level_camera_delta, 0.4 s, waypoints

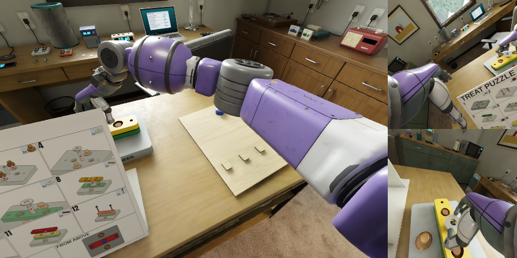R -292 336 354, -6 97 -24, -97 0 24, 24, tips 16 20 107, 16 73 108, 6 44 67, -10 42 59. L -512 92 44, 0 100 0, 46 0 -89, 96, tips 15 12 123, 21 -106 124, 4 -106 125, -13 -107 122. Base. Head -27 45. Camera 440, 0 71 70, 100 0 0

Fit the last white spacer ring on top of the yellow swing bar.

R500505501500500500496t500502499i500497499m500500500r500500500 L500500500
